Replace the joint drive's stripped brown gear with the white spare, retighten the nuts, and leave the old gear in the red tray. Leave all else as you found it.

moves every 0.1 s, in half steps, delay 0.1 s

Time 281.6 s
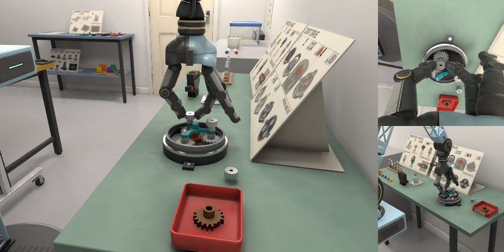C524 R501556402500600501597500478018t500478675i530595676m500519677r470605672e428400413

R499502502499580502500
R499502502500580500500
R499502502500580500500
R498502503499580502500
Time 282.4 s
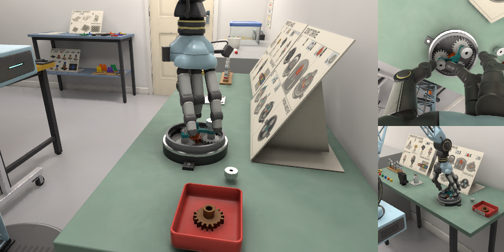C524 R501556402500600500515500401018t500478675i530595676m500519677r470605672e427403429

R500502504499582502500
R500504504499582502500
R498504503498580499500
R498502503498580499500
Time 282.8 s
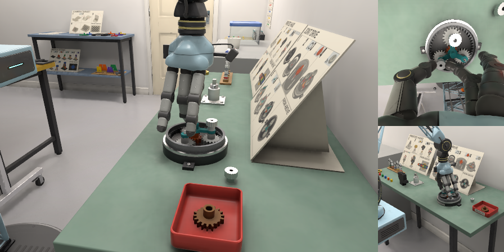C524 R501556402500600500456500410018t500478675i530595676m500519677r470605672e426406437

R500504504500582500500
R500504504500576500500e505516524
R498502503500548500500
hold
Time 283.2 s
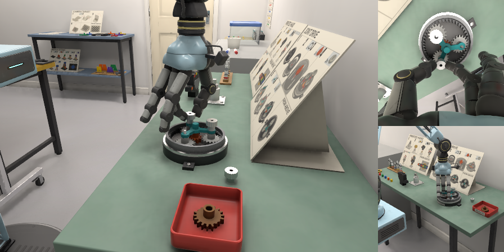C524 R501556402500600500415500447018t500478675i530595676m500519677r470605672e426410446

hold
hold
hold
R501502503500522500500
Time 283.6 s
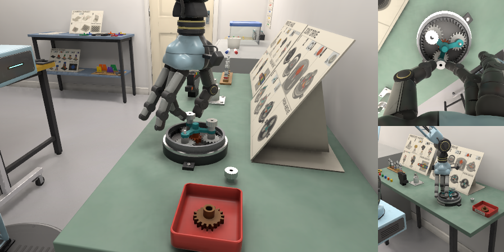C524 R501556402500600500414500449018t500478675i530595676m500519677r470605672e426410446

R501502503500538500500
R501502503500530500500
R502502497
hold
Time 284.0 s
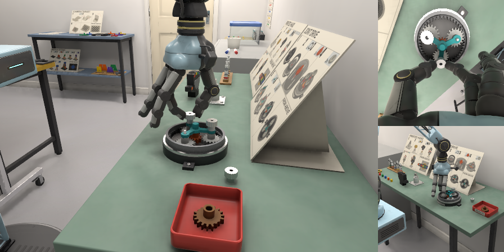C524 R500556403500600500406500465017t500478675i530595676m500519677r470605672e426411448

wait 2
Rt500515494m500477490r500501499
R502500497t500501500m500499500r500501500
Rt500499500m500500501
Rm500501500r500502499
